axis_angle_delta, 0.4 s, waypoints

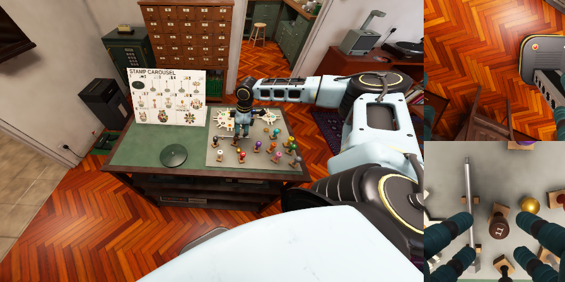R 465 -349 118, -1 -5 -100, -88 48 -1, 36, tips 19 -26 131, 19 27 131, -19 26 131, -19 -26 131. L 291 450 399, 0 0 -100, 0 -100 0, 112, tips 19 66 131, 19 -66 131, -19 -66 131, -19 66 131. Base. Head -26 52. Camera 119 -32 623, 55 -27 -79, -44 -90 0

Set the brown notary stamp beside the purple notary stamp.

right position: -0.9 -0.3 -4.6; rotation: 0.96 -0.20 -0.19 2.9; gripper: 3.6; thumb: 0.0 0.0 0.0; index: 0.0 0.0 0.0; middle: 0.0 0.0 0.0; ring: 0.0 0.0 0.0
left position: 0.1 0.0 0.0
base: 0.0 0.0 0.0
